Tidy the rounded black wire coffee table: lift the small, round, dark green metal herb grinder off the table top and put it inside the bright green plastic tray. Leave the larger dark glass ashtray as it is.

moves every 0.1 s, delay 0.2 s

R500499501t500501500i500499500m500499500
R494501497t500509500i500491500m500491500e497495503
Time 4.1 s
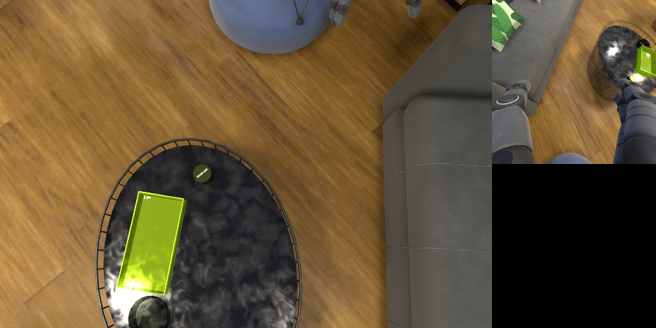C577 R569684378505573432402492484152t500408677i515590678m485590678e502543399

R484505490t500512500i500488500m500488500e489495501
R474507484500501500500t500511499i500489499m500489499
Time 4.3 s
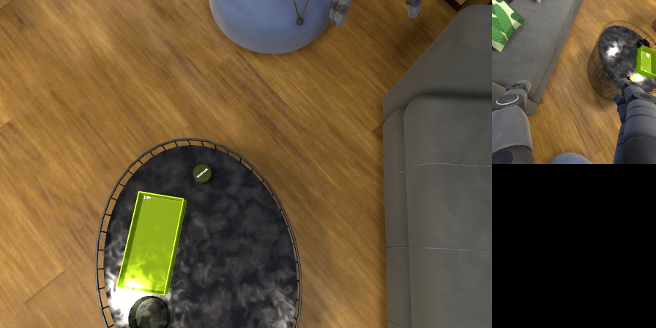C577 R569684378505573432402492484152t500408677i515590678m485590678e502543399

R467509479t500508499i500490499m500490499
R463511476500502500500t500507500i500489500m500489500
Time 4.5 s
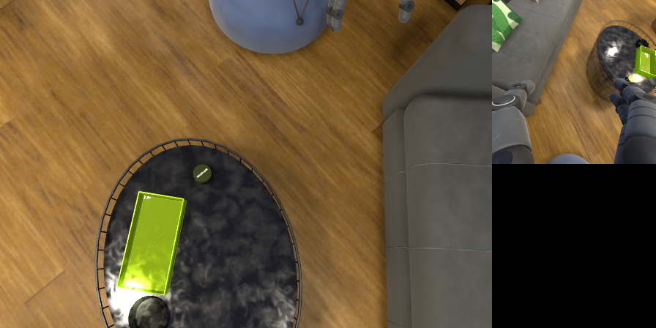C577 R564686375505573432402492485139t500418677i515580679m485580679e501542399

R460513475500502501500t500506500i500488500m500488500
R458514474500502501500t500506500i500488500m500488500e455512486
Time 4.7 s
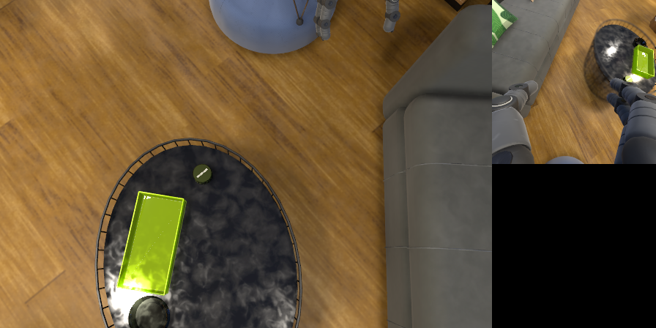C577 R557688371504573432401492485128t500423676i515574678m485574678e493543397

R457515473501502501500t500507500i500488500m500488500e452514487
R458516473501502501500t500508500i500489500m500489500e451516489
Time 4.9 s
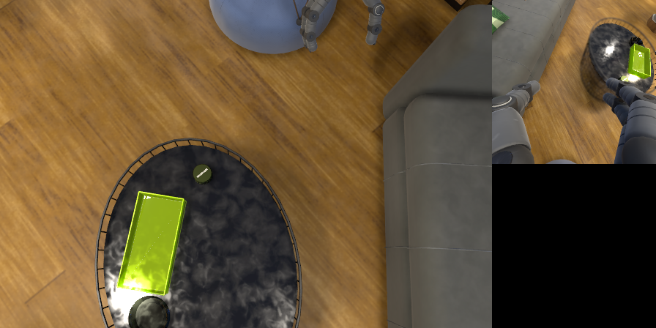C577 R548691365502574432401491487116t500427677i515566678m485566678e485546393

R457517473500502500500t500508500i500495500m500495500e451518490
R458517474500502500500t500509500i500496500m500496500
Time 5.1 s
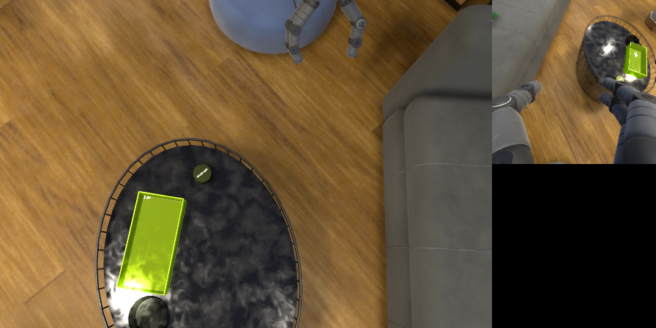C577 R538695359501574433401491488105t500431677i515559678m485559678e475548391

R459517474500503501500t500509500
R459520474t500501500i500496500m500496500
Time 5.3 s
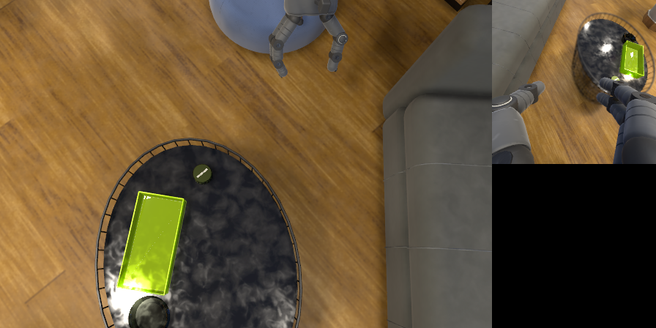C577 R529699353500574433401491490096t500436677i515555678m485555678e464552389

R459520474500502500500t500507500i500490500m500490500e453521498
R459521475501503500500t500503500i500500501m500500501
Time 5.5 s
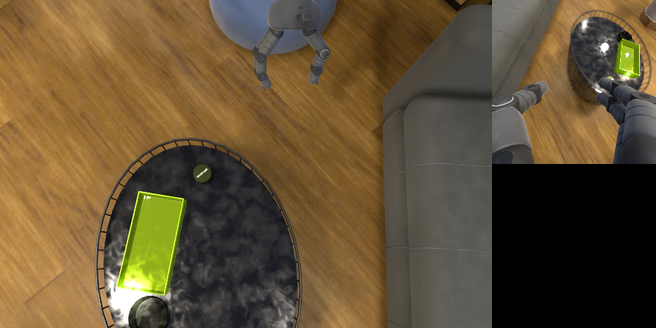C577 R520703348498574433401490492090t500442677i515554678m485554678e455556387

R461521475t500506500i500498500m500498500
R461523475500502501500t500501500i500505500m500505500
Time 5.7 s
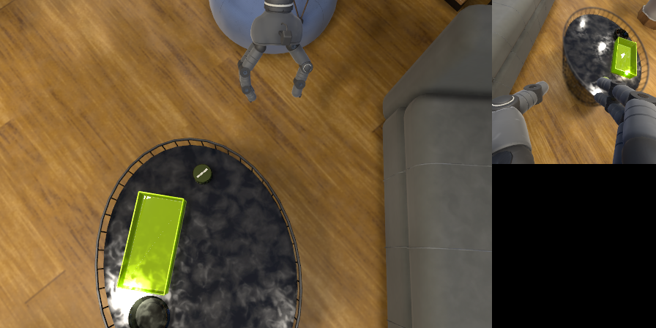C577 R511708342497575433401490494083t500444677i515549678m485549678e445560387

R460524475500502501500t500499500
R463525476500502500500t500499500e452536503
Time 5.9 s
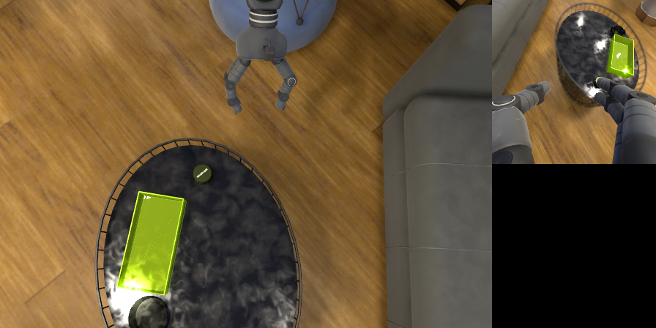C577 R502713336495575434401490495081t500446677i515550678m485550678e435565387

R463527476500502500500t500499500e437554506
R464529477500502500500e431570510
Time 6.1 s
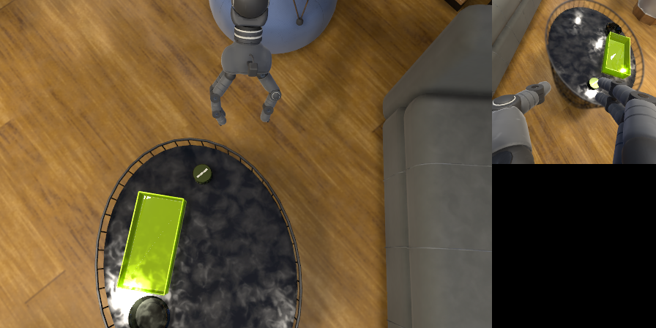C577 R494719331494575434401489497085t500446677i515553678m485553678e427570387

R466530478500502500500e435574515
R469530481e445568518
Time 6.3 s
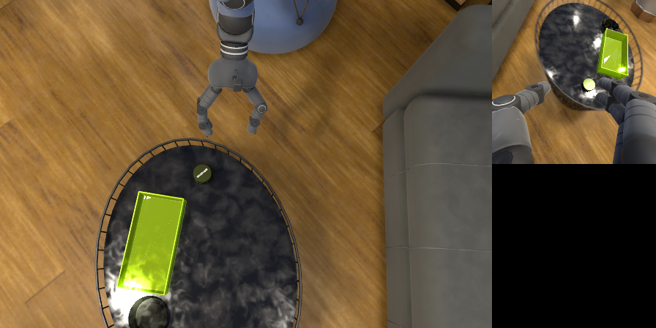C577 R486725326493576435401489498085t500445677i515553678m485553678e415580388

R472528483499501500500e462548516
R478523486
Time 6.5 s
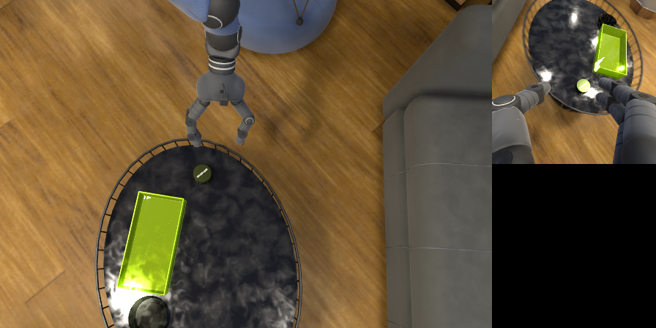C577 R478732321491576436401489500085t500445677i515553678m485553678e401596391

R484520489e485522507
R489515492e484525509
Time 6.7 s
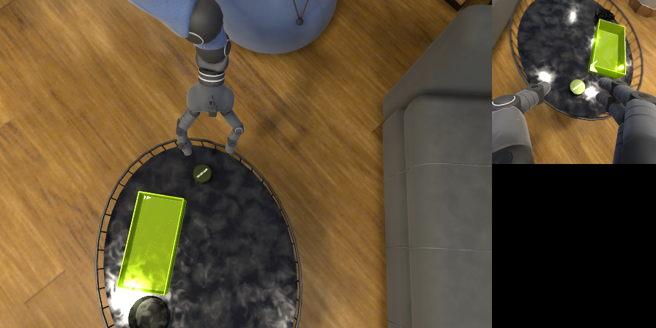C577 R472738318491576436401488501086t500445677i515553678m485553678e393606394

R492511495e485524509
R496505498e490515506
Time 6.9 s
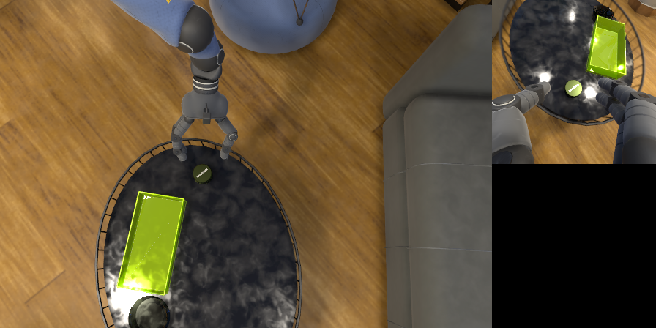C577 R469743316490576435401488501086t500445677i515553678m485553678e390610396

hold
R501499500
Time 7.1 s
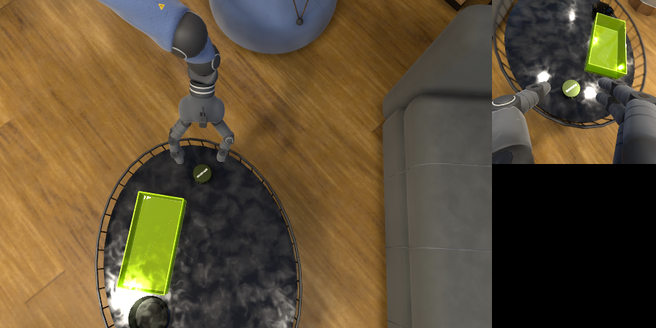C577 R467745315491576435401488501086t500445677i515553678m485553678e387615398

hold
hold
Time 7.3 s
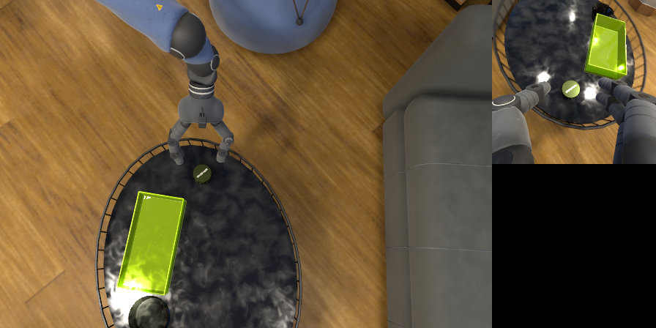C577 R467745315491575435401489501086t500445677i515553678m485553678e386616398

hold
R501498501
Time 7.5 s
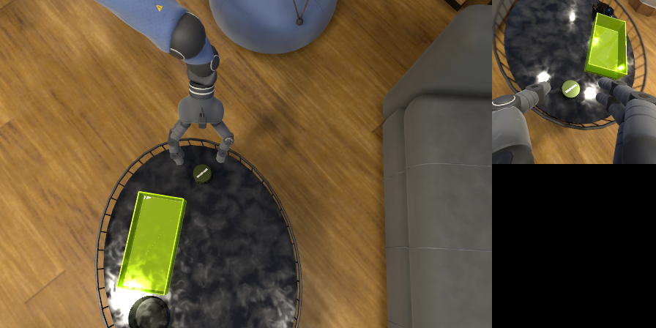C577 R467745315491575435401489501086t500445677i515553678m485553678e386617398

R502497501
hold
hold
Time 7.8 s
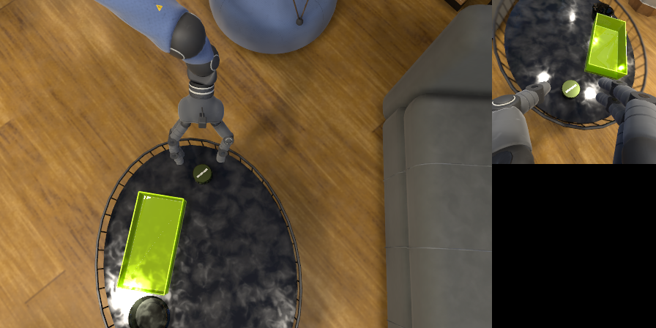C577 R467745315491575435401489501086t500445677i515553678m485553678e386617398

R500500500t500501500i500499500m500499500
R500508495500501500500t500505500i500495500m500495500
R499518489
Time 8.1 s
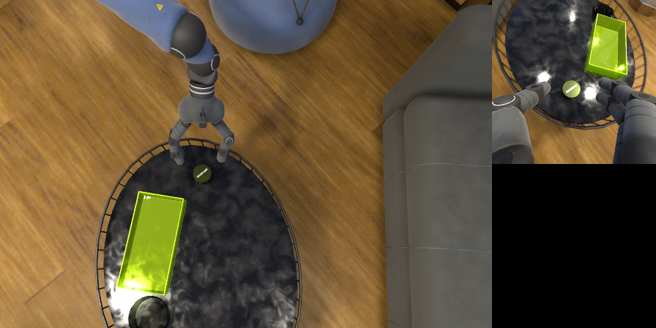C577 R467745315491575435401489501086t500445677i515553678m485553678e386616398

R499525487t500505500i500495500m500495500
R499526487t500505500i500495500m500495500
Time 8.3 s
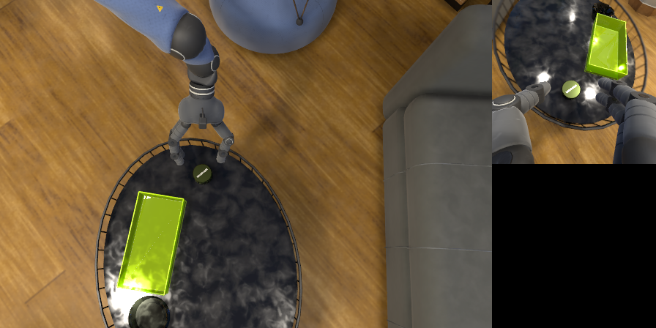C577 R467746314491575435401489501083t500446677i515552678m485552678e387617398

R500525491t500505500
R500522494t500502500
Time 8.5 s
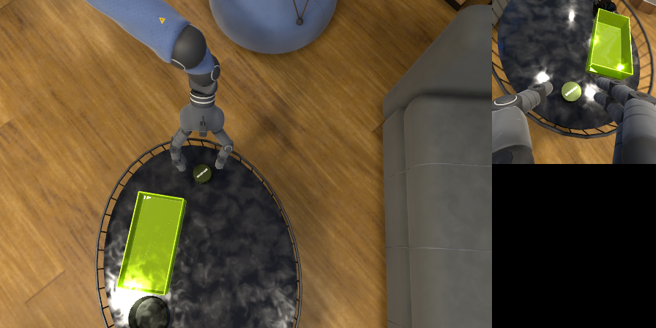C577 R467750311490576435401489501078t500449677i515549678m485549678e389621397

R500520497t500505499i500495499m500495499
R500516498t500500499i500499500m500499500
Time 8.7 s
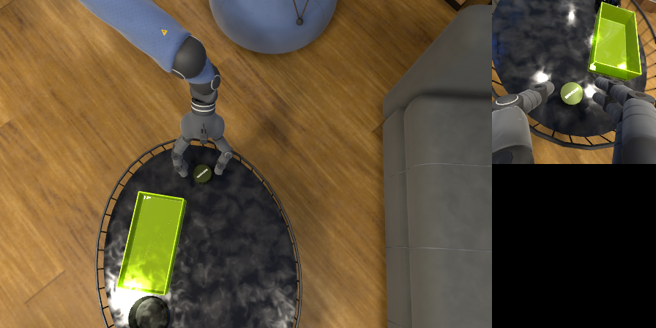C577 R467758308490576435401489502071t500453677i515546678m485546678e390625396

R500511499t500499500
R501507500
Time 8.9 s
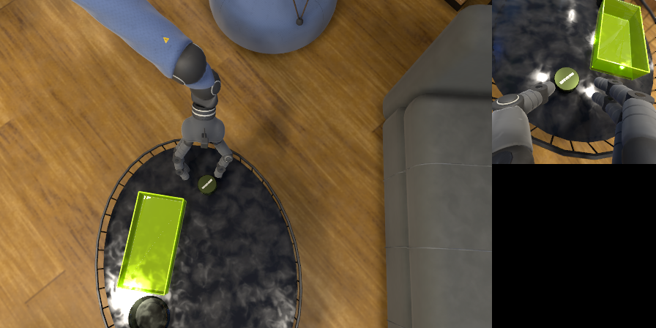C577 R466763307490576435401489502068t500454677i515545678m485545678e392628395

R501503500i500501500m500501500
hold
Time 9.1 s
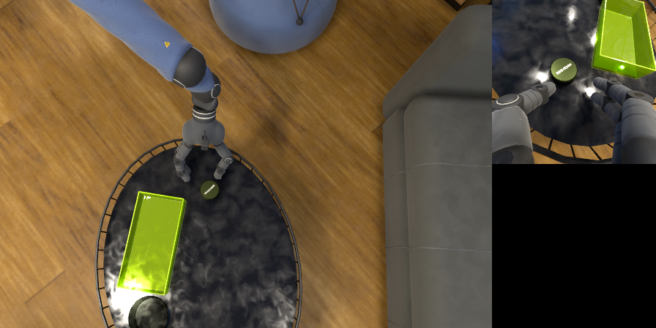C577 R466766307490576435401489501067t500455676i515544678m485544678e392629395

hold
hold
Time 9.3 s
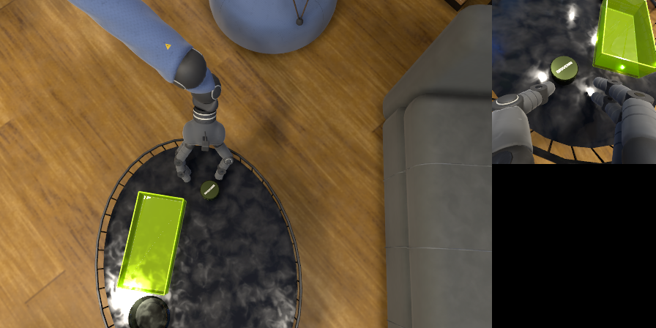C577 R467767307490576435401489501068t500453677i515544678m485544678e393630395

hold
R500489500t500492500i500509500m500509500
R500478500500501500500
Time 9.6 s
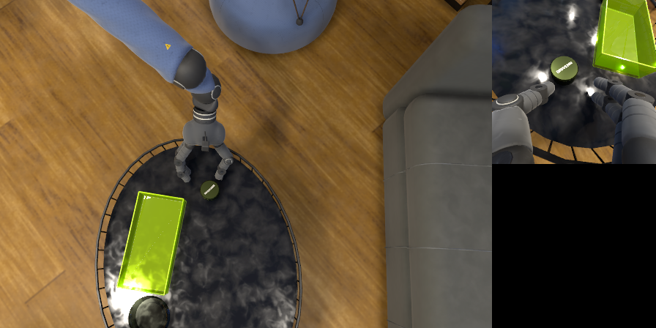C577 R467767307490576435401489501069t500453677i515545678m485545678e392630395

R502469499i500507500m500507500
R504468499501502500500e501484499
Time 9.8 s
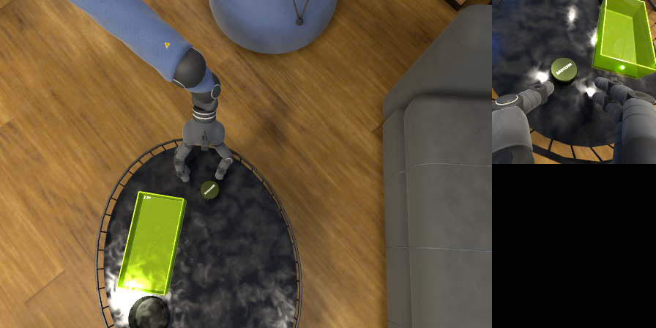C577 R466764307490575435401489502077t500450677i515549678m485549678e392629395

R505467495500503500500e505482496
R507469493500504500500e508486494
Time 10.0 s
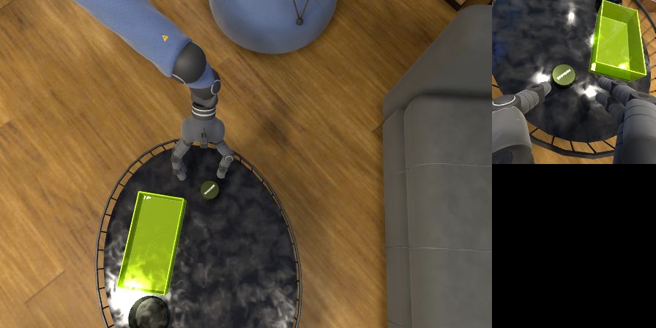C577 R467758307490576435401489502084t500446677i515553678m485553678e391626395

R509477491
R510485490501503501500
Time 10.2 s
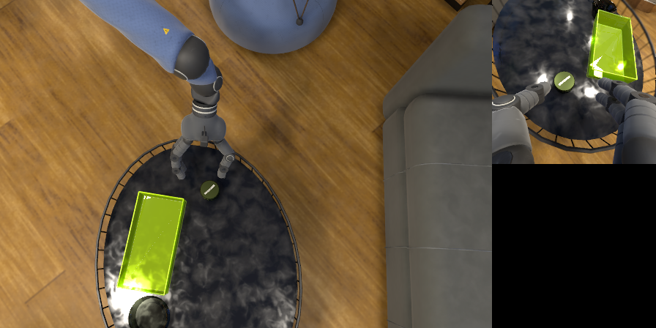C577 R468751305489575435401490505085t500446677i515553678m485553678e391622395

R508493492
R506501495
